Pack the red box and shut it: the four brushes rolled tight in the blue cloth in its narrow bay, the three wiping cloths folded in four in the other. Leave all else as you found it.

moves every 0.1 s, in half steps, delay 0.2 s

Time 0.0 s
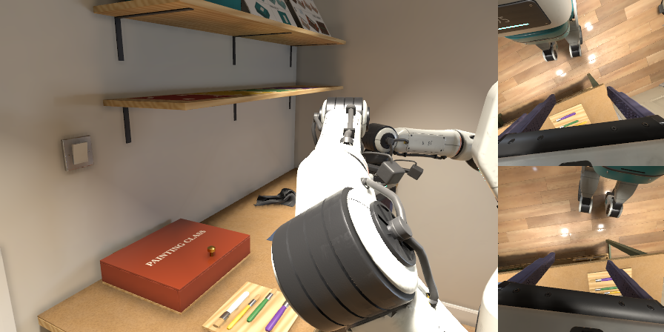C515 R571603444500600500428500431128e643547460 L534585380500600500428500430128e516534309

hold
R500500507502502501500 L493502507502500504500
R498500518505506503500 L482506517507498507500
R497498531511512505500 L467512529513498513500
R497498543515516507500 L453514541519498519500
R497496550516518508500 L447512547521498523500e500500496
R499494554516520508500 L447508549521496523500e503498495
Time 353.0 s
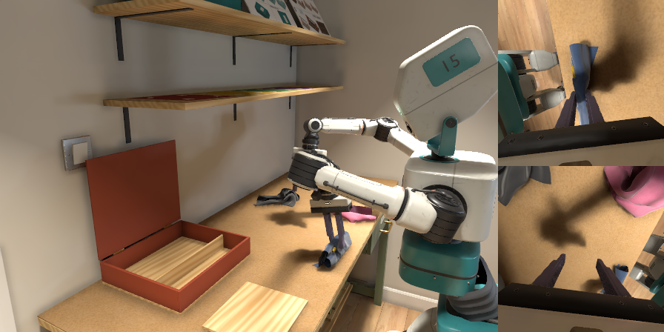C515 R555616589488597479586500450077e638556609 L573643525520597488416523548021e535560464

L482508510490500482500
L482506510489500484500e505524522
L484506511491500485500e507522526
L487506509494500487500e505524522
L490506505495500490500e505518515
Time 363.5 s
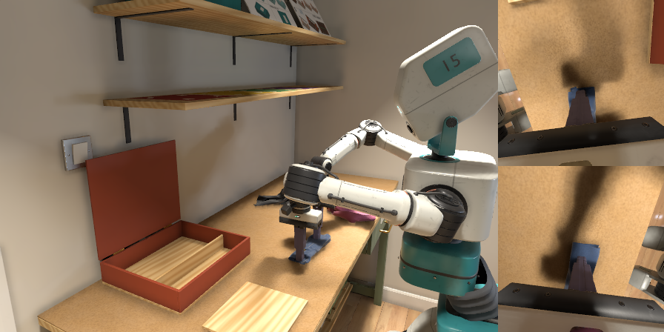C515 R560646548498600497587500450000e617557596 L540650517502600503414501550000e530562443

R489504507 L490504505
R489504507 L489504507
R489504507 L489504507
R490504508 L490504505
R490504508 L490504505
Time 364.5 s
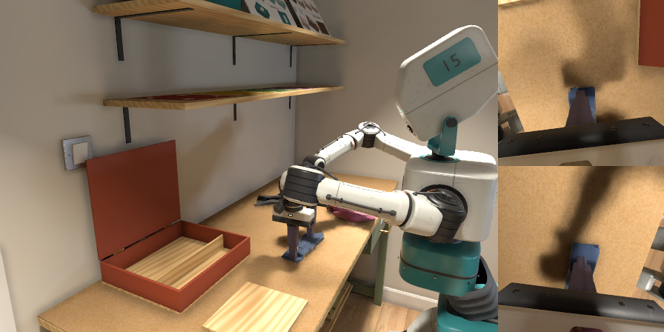C515 R555646551498600497587500450000e615559595 L535650520502600503414501550000e530563445

R489504507 L489504507
R489504507 L489504507
R490504505 L490504505
L493504503
hold
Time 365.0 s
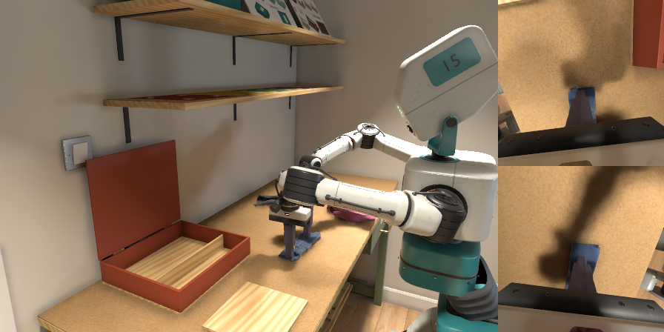C515 R552646553498600497587500450000e614560595 L532650521502600503414501550000e530564447

R499502502
hold
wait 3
R499496502500500500510 L498498499
R501490503500500500509 L498490499500500500510
R504480505 L500480500502500501509
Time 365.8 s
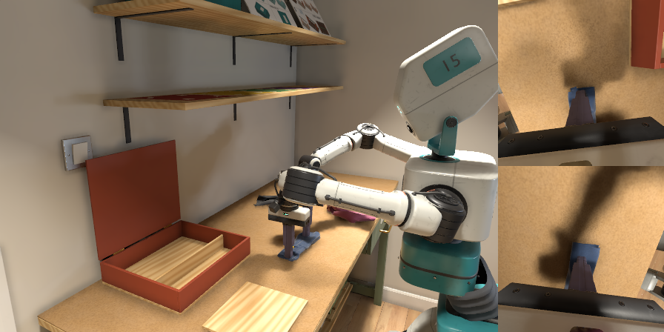C515 R551646553498600497587500450000e614560594 L532650521502600503413501550000e530564447

R508474505502500501512 L503474499502500501516
R516478508 L508474495
R524488511500502500517 L513476491500500500526
R526492512 L516478489
R527492510500500500507 L518480490500500500518
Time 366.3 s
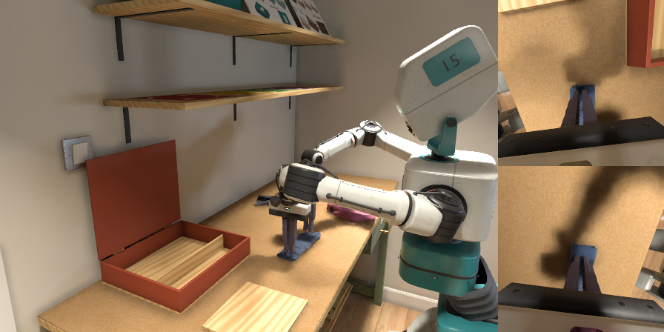C515 R554641555498600497587501450014e617558596 L533644521502600504414500550008e530562445

R523492508 L514484492
R517496506 L510488495
R508498503
hold
hold
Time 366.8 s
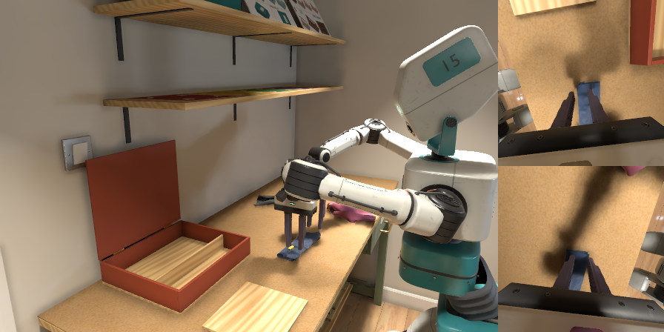C515 R560639557497600497586501450032e622556600 L537639519501600504414499550031e531559442

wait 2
R501504498 L500504500
R503508499501500498500 L500506500497500501500
R504510498 L501508498
R504510498e498496496 L501510498
R504510498 L501510498499500502500
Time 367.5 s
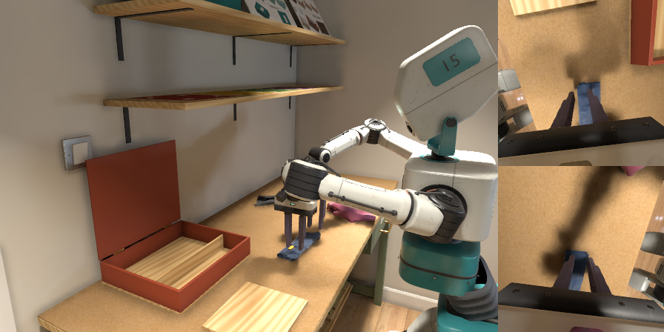C515 R560639557498600498586500450032e622557600 L536640519501600503414500550031e531559443

R504510498501498498500 L500510500e502496508
R506510499 L500510500497500501500
R504510498501500498500 L498510499
R505510496 L499510497
R505512496503500499500 L501510498499500502500
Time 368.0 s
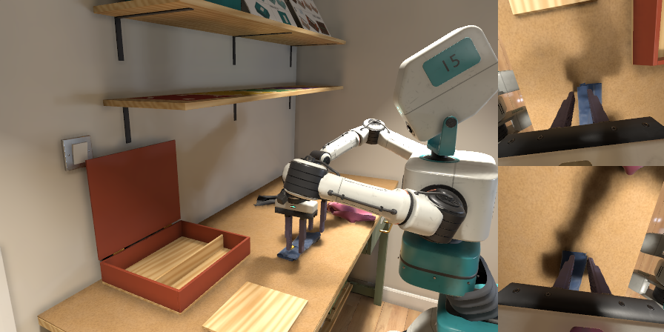C515 R561642556499600498587500450032e622557599 L537643518501600501414500550031e531559444

R504512498 L501510498
R503510499 L500510500
R503510499 L500510500498498499500
R503512499 L500510500
R501512498 L500510500
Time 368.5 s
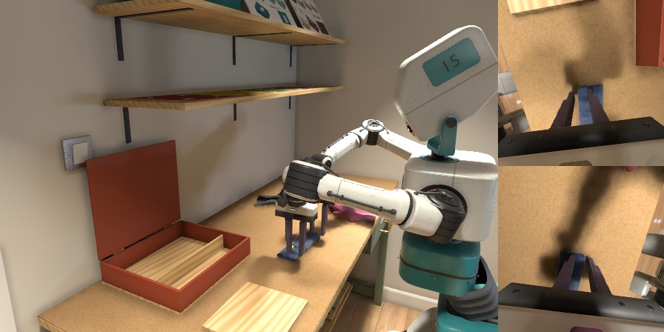C515 R562645556500600500587500450032e621557599 L537645518500600500414500550031e531560445

R500512500 L500510500
R500512500 L500510500
R500500500 L500500500
hold
L500496500
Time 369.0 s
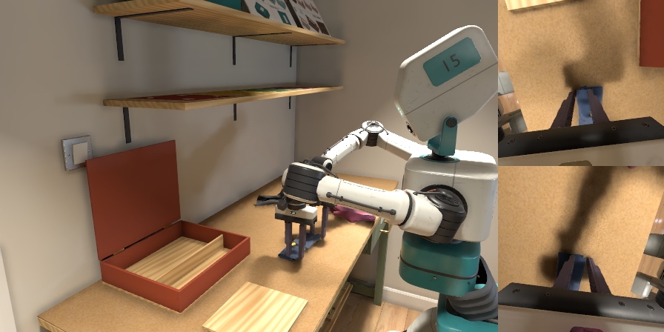C515 R563647556499600500587500450032e620559599 L537648518500600500413500549031e530562446

hold
hold
hold
R499500502501500498494 L499500502500500500494
R496500502 L496500502
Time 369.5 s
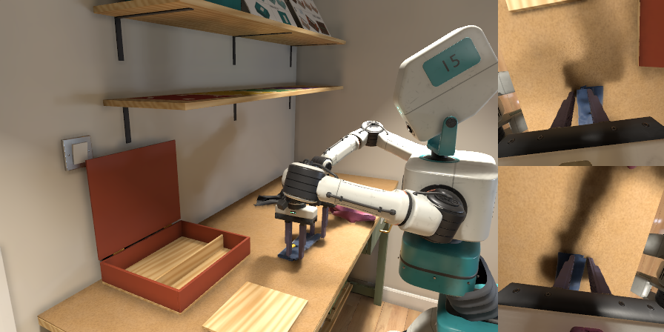C515 R563647555500600500587500450032e620559599 L537647518500600499413501549031e531562446

R496502502 L496500502
R496502502 L496500502
R496502502500500500494 L496500502500500500494
R496502502 L495500504
R498502503500500500494 L495500504500500500494
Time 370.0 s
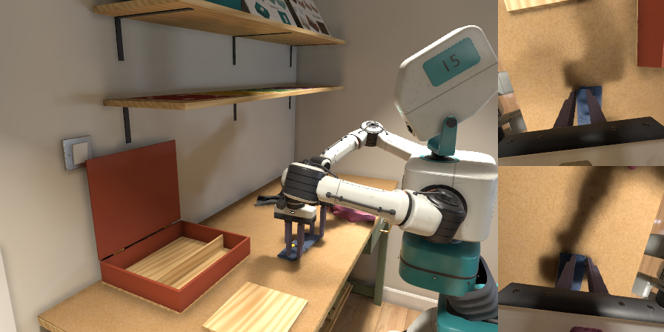C515 R562647556500600500587500450020e620559599 L536647518500600499413501550020e530562446

R496502502
R496502502500500500495 L496502502500500500495
R496502502
R498502503500500500497 L496500502500500500497
R498502503 L496500502
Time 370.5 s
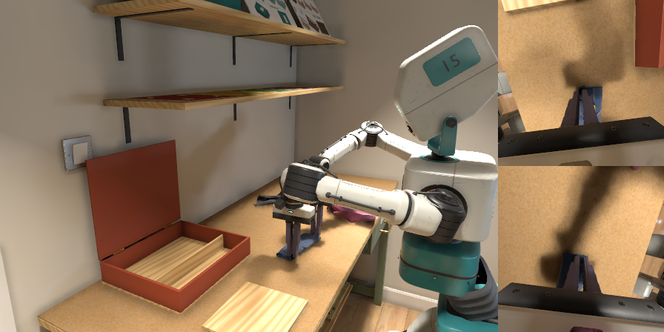C515 R561647557500600500587500450009e619559599 L535648519500600499413501549008e530562447

R498504503500500500497 L496500502500500500497
hold
R500504500
R501504498501500498504 L500500500502500501504
hold
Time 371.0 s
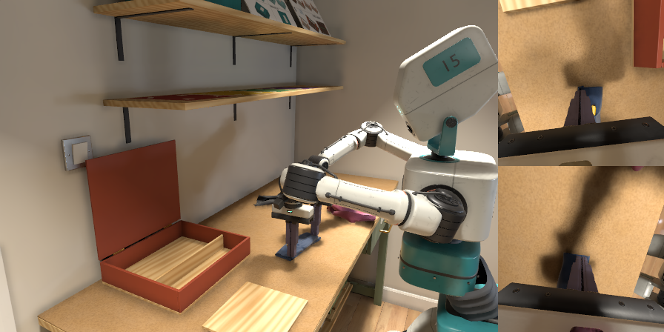C515 R560647557500600500587500450002e620559599 L534648519500600499413501550001e530562447

L500500500500500500500
R500504500
hold
hold
hold
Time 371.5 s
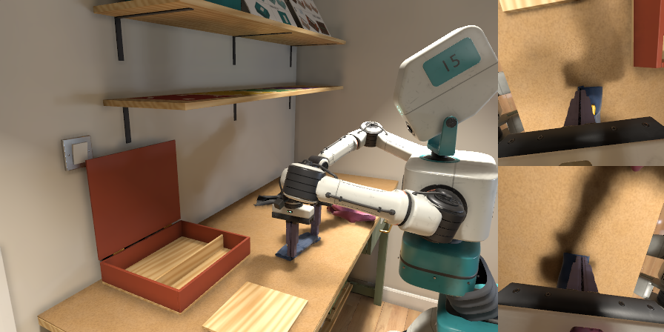C515 R560647557500600500587500450002e619559599 L534647519500600500413500550001e530562447

hold
hold
hold
hold
R497502501 L497498501
R495498504 L496492502
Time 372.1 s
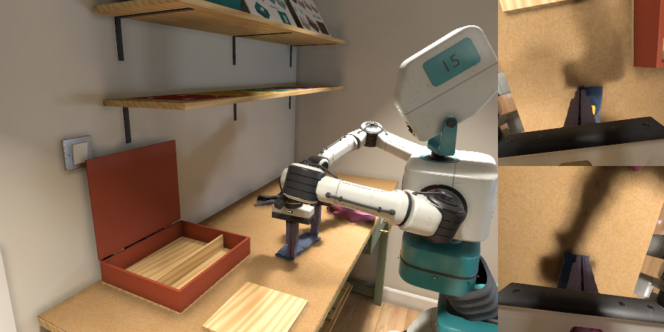C515 R560647557500600500587500450002e619559599 L534647519500600500413500550001e530562447

R492494505497500501500 L493488503500502500500
R490488505 L492486505
R488486504 L492484505
R488486504 L492484505
R489486507 L490484505
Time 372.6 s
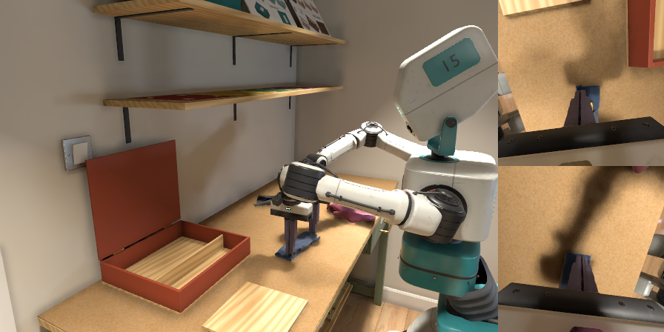C515 R558645558500600499587500450002e619559599 L533645520500600500414500550001e531562447

R489486507 L490484505
R492488505 L492488505
R495492504 L495492504
R496496502
L500498500
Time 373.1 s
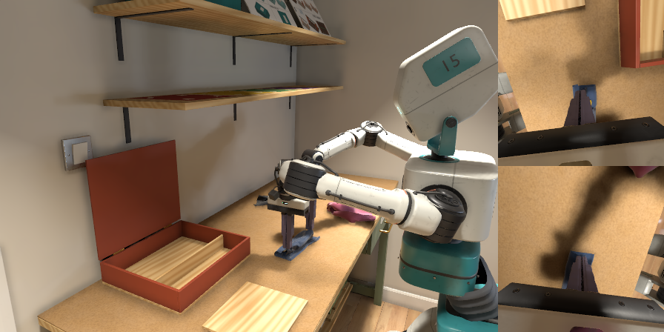C515 R556641560500600499587500450002e619558598 L530641521500600500414500550001e531560448

hold
hold
hold
hold
R497496501 L496498502
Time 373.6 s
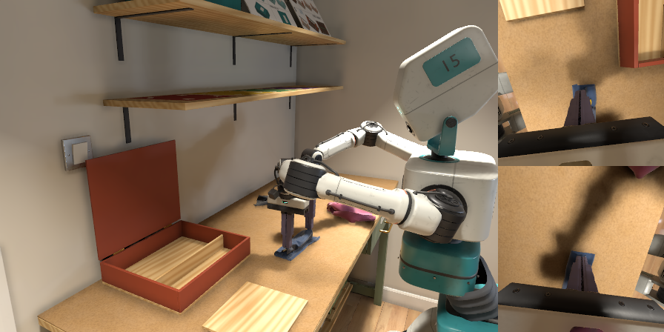C515 R555641560500600499587500450002e619558598 L530640522500600500414500550001e531560448

R492492505 L492494505
R487488509 L487488509
R484486511 L485486509
R482484510503500499500 L482484510502500501500
R482484510 L481486512
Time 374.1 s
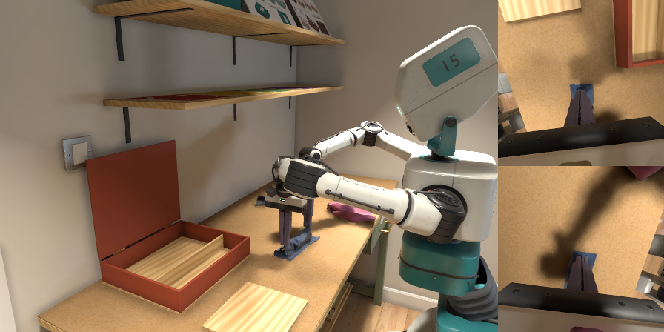C515 R553639561500600499587500450002e618558597 L528639523500600500414500550001e531560449

R479488510502500501500e492492490 L479490510e504492509
R477494514501502503500e494494491 L478496512501500503500
R477496514502500504500 L477498514502500504500
R477500514502500504500 L478502512502498504500
R475502513502500504500 L478502512502500504500
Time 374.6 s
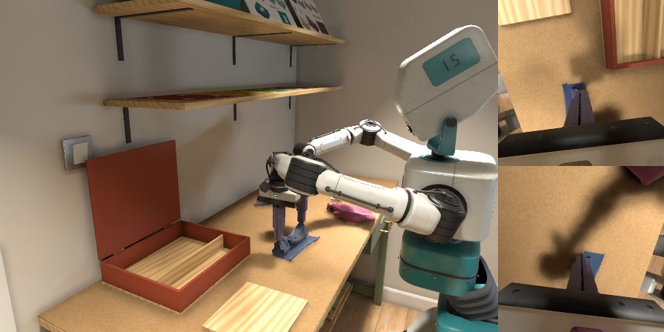C515 R548636564499600501586501449002e616557595 L523636526499600501414499550001e532559451

R475504513502500504500 L477504514502500504500
R478506512502500504500 L478508512502500504500
R480512513502500504500 L481512512502500504500
R479516510502500504500 L479514510502500504500
R479516510502500504500 L479516510502500504500
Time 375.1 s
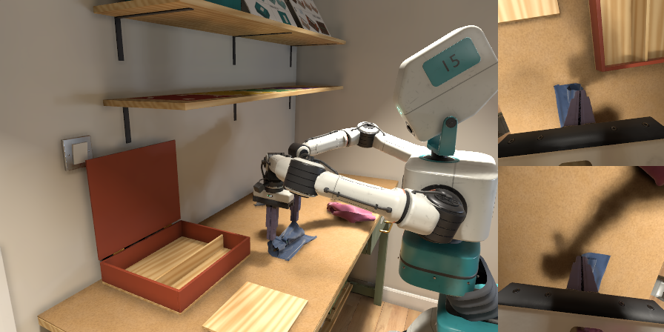C515 R542637568496600503586504450002e614559593 L517637529496600503414495550001e532561454

R482516510502500504500 L482516510
R486520510 L487518509501500503500
R487522509501500503500 L489522507501500503500
R489522507 L489522507
R491518504501500503500 L490516505502500501500
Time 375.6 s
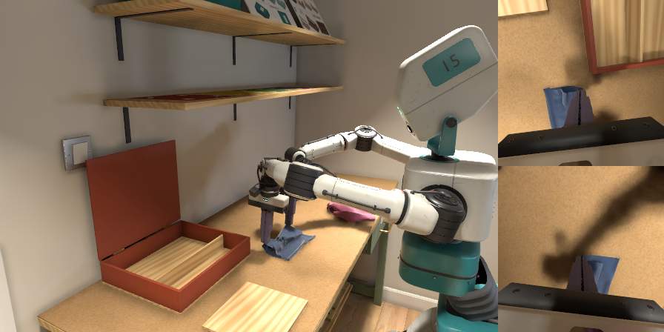C515 R537642571494600504586507450002e611562592 L512642532493600504414492550001e532564456

R493512503 L493512503e501500503
R496506502502500501500 L497506501
hold
hold
hold
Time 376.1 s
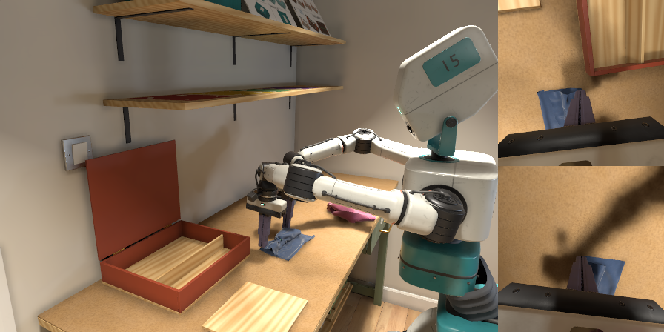C515 R535646572492600505586509450002e610565592 L510645533492600505414491550001e532565458

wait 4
R500500500500500500510 L500502500500500500510
hold
hold
hold
R500500500500500500512 L500500500500500500512
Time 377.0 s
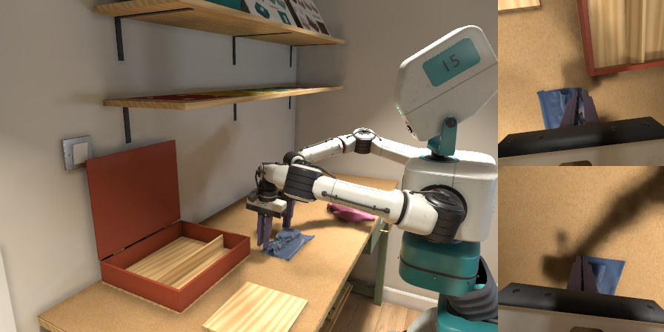C515 R535646572492600505586509450011e610565592 L510646533493600505414491550011e532565458

hold
hold
hold
hold
hold
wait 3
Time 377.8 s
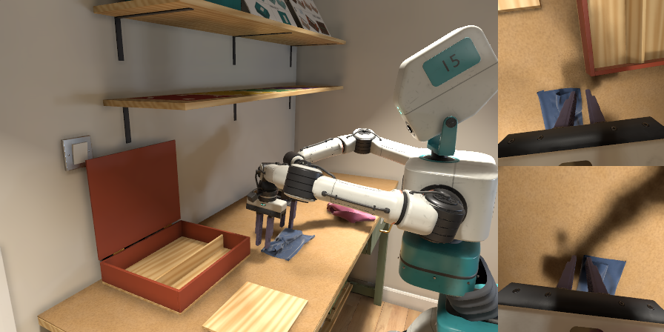C515 R535646572492600505586509450024e610565592 L510646533492600505414491550023e532565458

R500488500498500499500e499492497 L502490501
R501476498498500499503e500484496 L502478501500500500503
R502462497498500499500e502480497 L503464499498500499500
R506458494497500498500e506480499 L505456496
R521464490498500496500 L518464490498500496500
R535478482499500494500 L533478481
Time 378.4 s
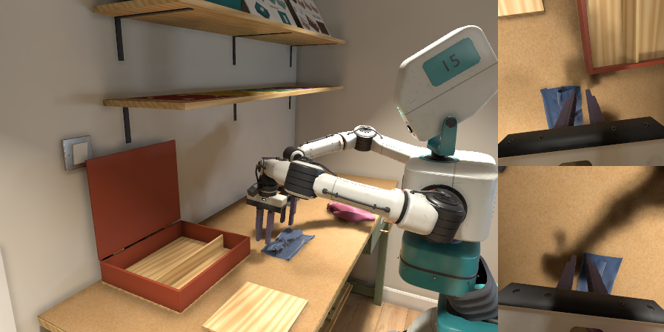C515 R535639571493600504586508450024e611562591 L511640533493600504414492550026e532563458

R541484476497500493500 L538482477498500496500
R544486476496500495500 L541484476497500493500
R544490476498500496500 L540490478497500493500
R544496476498500496500 L543494477e500486481
R543504473 L543502477498500496500e500488481
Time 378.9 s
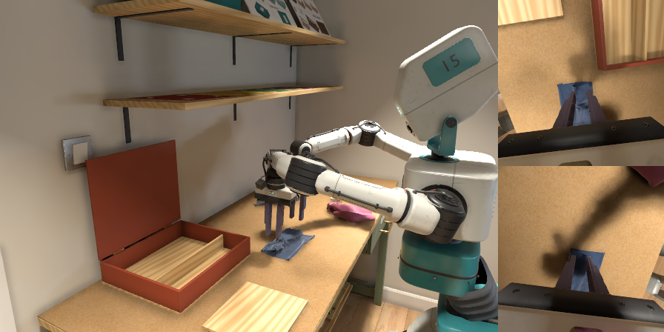C515 R545634566497600501586503450027e615557594 L520634528497600502413496550026e532559453

R543510473498500496500 L543508477e499494483
R542512475 L541512476
R541510476e515490507 L540512478498500499500
R533508478 L532510483
R524508484 L523508486499500497500
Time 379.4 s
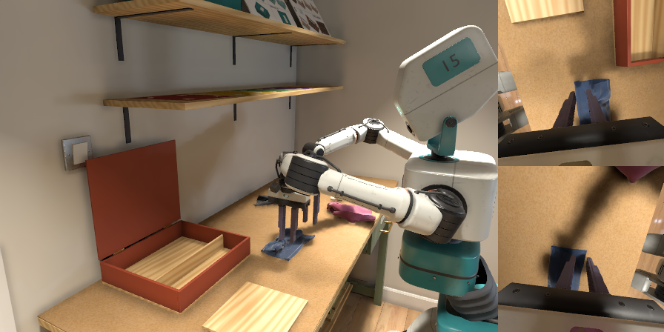C515 R557635558499600500586501450027e620556598 L532635521499600501413498550026e532557447

R511504493 L511504493499500497500
hold
hold
R500500500
hold
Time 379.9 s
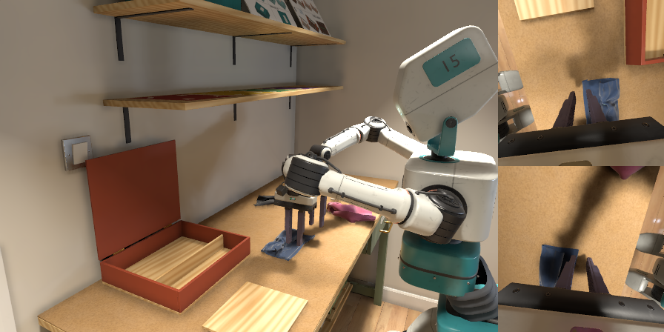C515 R561637556499600500586501450027e622554598 L536637519500600500413500550026e532557445

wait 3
R497504501 L499504502
R496508502 L497510501
R493514503 L494514501
R492518502 L494518501501500503500
R492520502 L494518501
R491518504502500501500 L493518503
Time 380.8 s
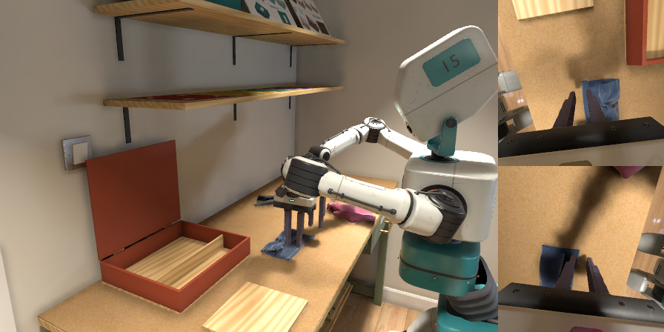C515 R560639556500600500586500450027e620556598 L535639519500600500413499550026e531559445

R491518504 L492518502
R492520502501500503500 L494520501502500501500
R492520502 L494520501
R493518503 L494518501e500502504
R494518501 L496518502
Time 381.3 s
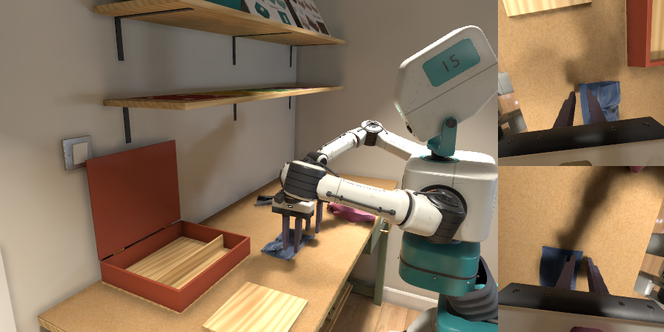C515 R558644557499600501586501450027e619558598 L533644520498600501413498550026e531561446

R498520499 L499518502
R500516500 L500516500
R502512501 L500512500
L500506500
R500502500
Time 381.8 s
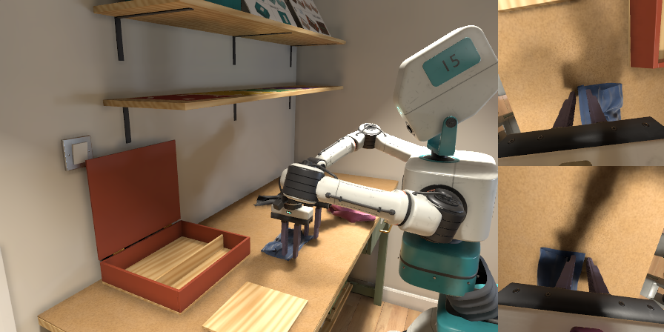C515 R557648557498600501586502450027e617561598 L533649520498600501413498550026e530562447

hold
hold
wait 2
L500502500
R500502500 L500504500
R500504500 L500506500
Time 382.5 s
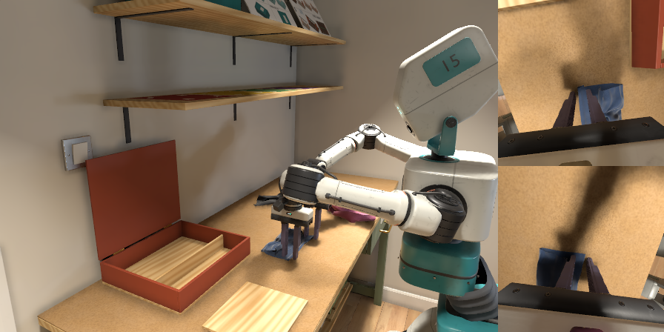C515 R557649557498600501586502450027e617561598 L533649520498600501413498550026e530563447

R500504500 L500506500
L500506500
R500502500 L500508500
R500504500
hold
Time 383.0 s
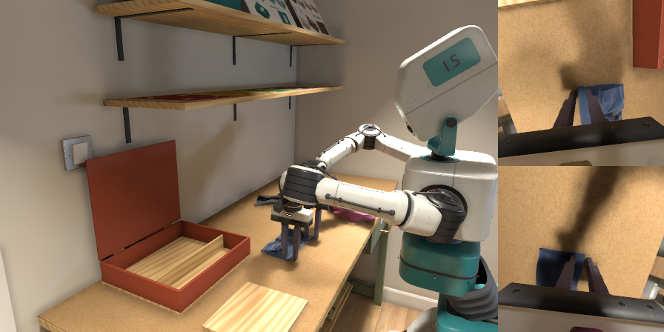C515 R557650557498600501586502450027e617562598 L533650520498600501413497550026e530563447

R500504500
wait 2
R499504502500500500495 L498508499500500500495
R496504502 L497508501
R495504504500500500490 L496506502498500499490
R493504503 L493506503
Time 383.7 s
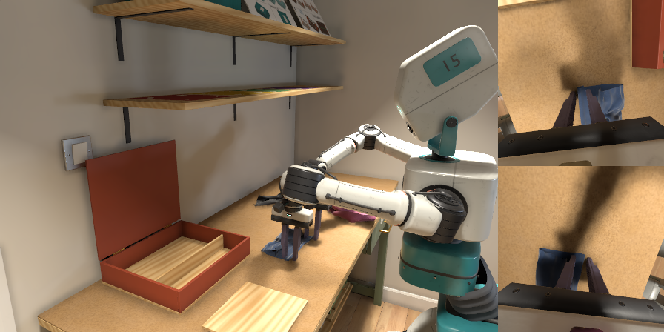C515 R557650557498600501586502450027e617562598 L533650520497600502413497550026e530563447

R496504502498500499494 L493506503498500499484
R495504504 L497506501
R495504504500500500496 L497508501501500498497
R493504503 L496508502
R495506504501500498495 L494508501
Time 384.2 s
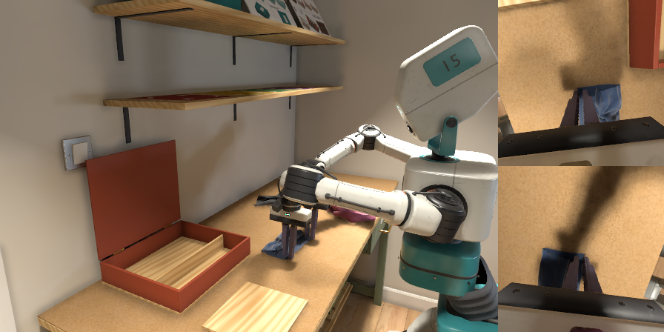C515 R555650558498600501586502450005e617562598 L531650521497600501413497550006e530564448

R495506504 L493508503
R495508504
L497508501
hold
hold
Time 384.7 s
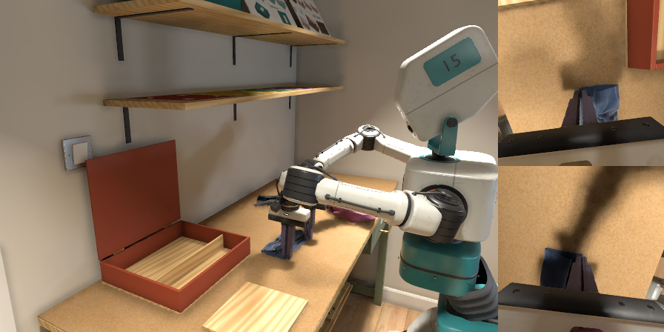C515 R554650558498600501586502450002e616563597 L530650522497600502413497550006e530564448

R498506503
hold
R499508502
hold
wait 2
R499502502 L497502501498502499500
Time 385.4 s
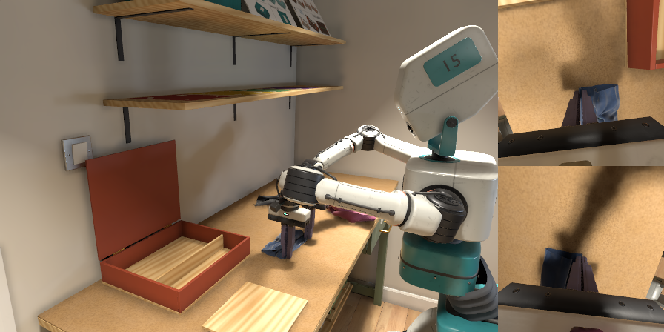C515 R554650558498600501586502450002e616563597 L530650522497600502413497550006e530564448

R498496503 L497496501
R497486505498498499500 L497486501499500497500
R495474504 L497476501499500497500
R495472504498500499500 L496474500497500498500
R495474504499500497500 L497474501497500498500
R495476504 L496474502
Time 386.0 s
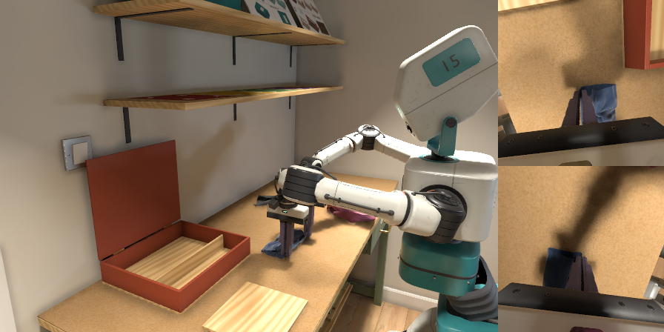C515 R554647559499600500587501451002e617562597 L530647522499600501414499551006e530563448

R496474502 L496474502
R495474504 L496474502
R494474506 L496474502
R493474503 L494474501
R493474503e500484493 L494474501
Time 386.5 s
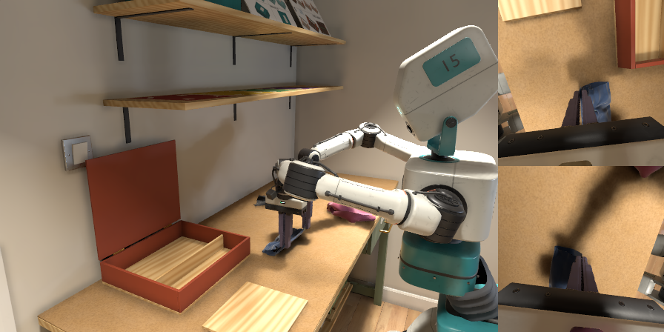C515 R552640560500600500587500451002e617559597 L529640522500600500414500550006e531561448

R495474504 L497474501e506482499
R496474502 L499474502
R497474501 L499474502
R496474502 L500474500
R498474503 L499474497
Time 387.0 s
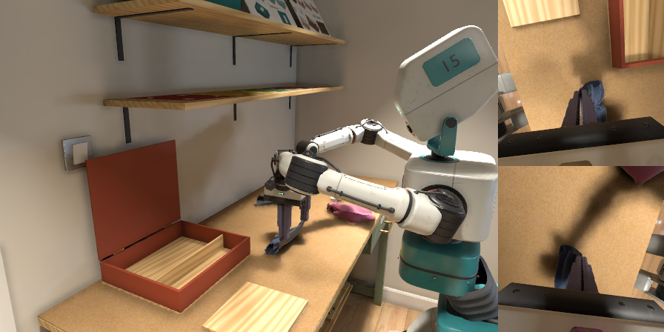C515 R551633561500600500587500451002e617556595 L528633523500600499414500550006e532557449

R499474502 L498474499
R499480502 L500478500
R499486502 L500486500
R500492500 L500494500
hold
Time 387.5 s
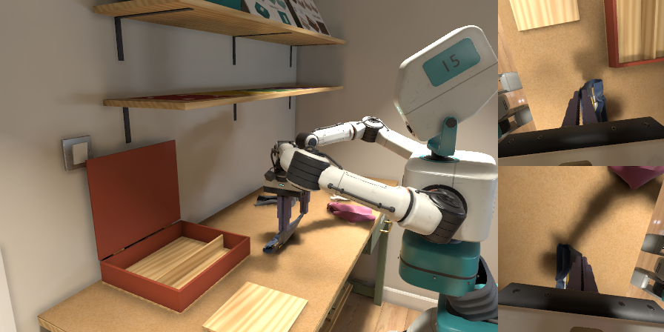C515 R550626561500600500587500450002e617554595 L528626523500600500414500550006e533555448

hold
hold
hold
R500496500 L500496500
R500490500 L500490500
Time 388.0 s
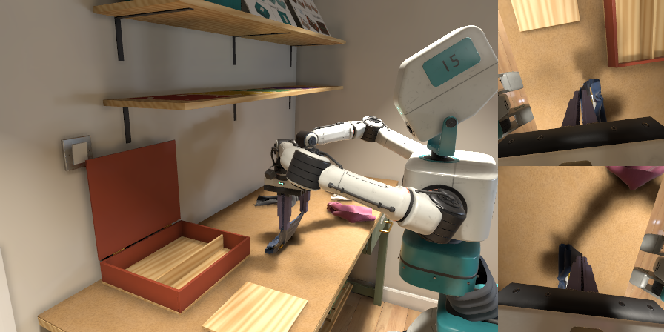C515 R550625561500600500587500451002e618553594 L528625523500600499414500550006e533554448

R500484500 L500482500
R502480501 L501478498
R502478501 L501478498
R500478500500502500500e502486494 L500478500
R500478500e502484494 L500476500
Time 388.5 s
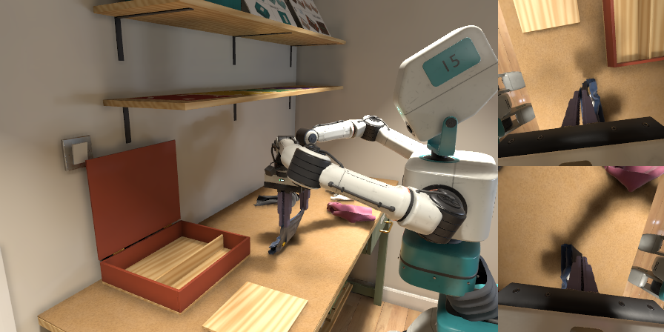C515 R550622561500600500587500451002e618552594 L528622523500600499414500551006e533553448

R501478498 L501476498
R501480498 L501478498
R501480498 L501478498
R500478500 L500478500e507486500
R502478501 L500478500e507486500
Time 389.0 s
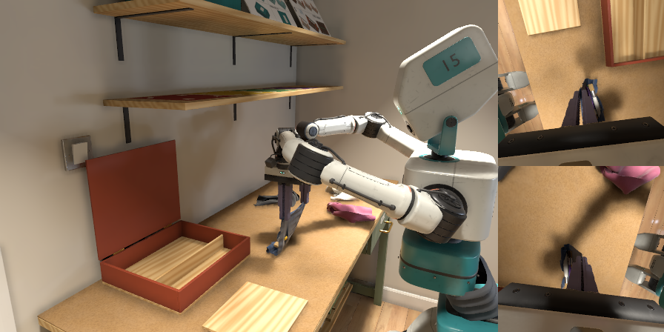C515 R550616561500600500587500450002e618549593 L528616523500600500414500550006e534551448

R500482500 L500482500e504492498
R500488500 L500488500e503494499
R500494500501500498500 L500494500500500500500
hold
hold
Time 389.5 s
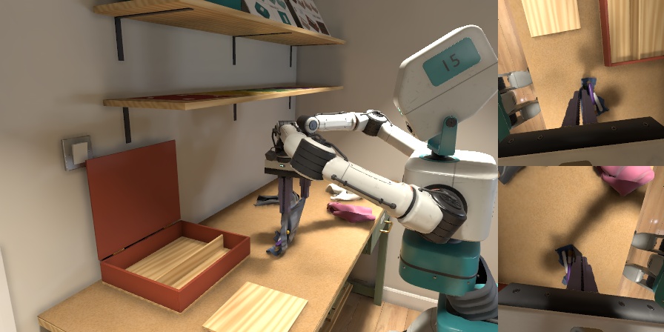C515 R550611561500600500587500450002e619547592 L528611523500600500414500550006e536548448

hold
hold
hold
hold
hold
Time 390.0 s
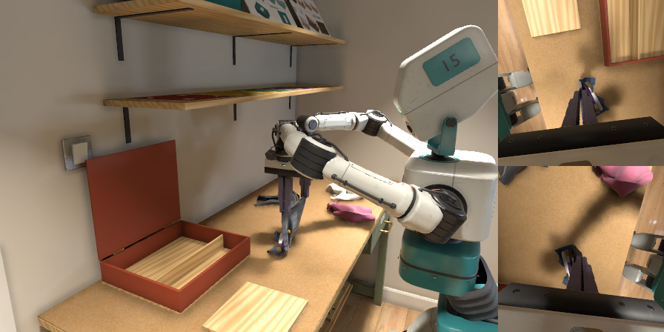C515 R550610561500600500587500450002e618547592 L528610523500600500414500550006e536548448

hold
hold
R509504496 L508504495
R518506490 L518506490
R527508484 L527508484
R533510481 L532510480503498499500
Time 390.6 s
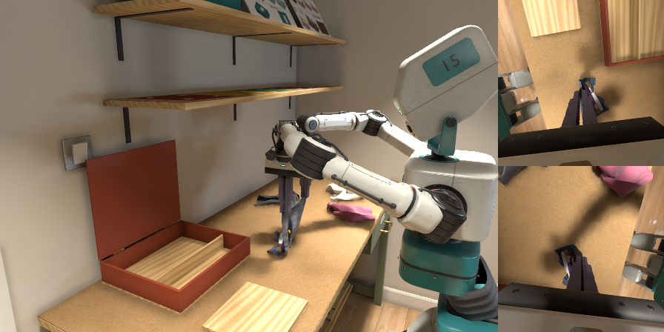C515 R551611561500600500586500450002e619547592 L529611522500600500414500550006e536548448

R536512480e520494513 L534512479
R536514480e519494512 L534514479
R533518481e516498512 L533518481
R531524482e512502510 L531522482
R530526483 L530526483
